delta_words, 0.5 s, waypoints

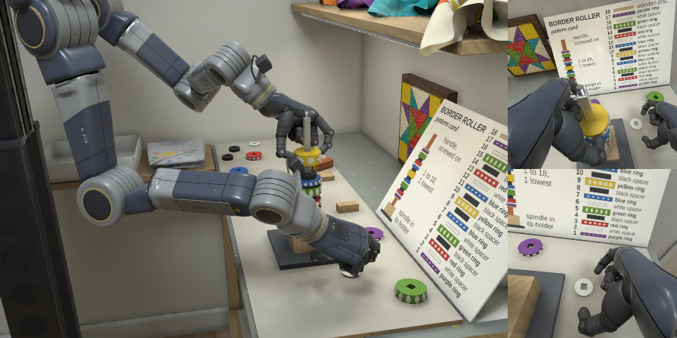R 140 500 824, 6 88 46, 99 0 -13, 39, tips 15 10 115, 15 83 116, 6 44 74, -10 40 66, -21 39 60. L 87 336 940, 16 89 -42, -93 -1 -37, 33, tips 15 -14 112, 16 -79 111, 7 -45 63, -10 -43 56, -22 -42 51. Base. Camera 544, -2 35 94, 100 5 0

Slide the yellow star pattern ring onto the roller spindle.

R right 0t500500500i500500500m500500499r500500500l500500500 L down 21 tipaway 0 close 16t501495499i501506499m500500500r500500500l501501500 B500500500
